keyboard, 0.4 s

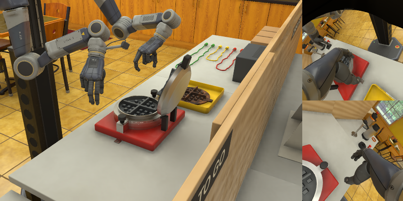R -180 496 959, 0 100 0, -11 0 -99, 69, tips 15 5 125, 23 89 125, 6 89 125, -10 40 66, -21 39 59. L -10 497 1263, 0 100 0, 87 0 50, 70, tips 15 -4 124, 24 -89 126, 6 -89 125, -10 -40 66, -22 -39 60. Base. Camera 1484, 1 47 88, 100 -3 0

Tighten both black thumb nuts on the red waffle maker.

esc
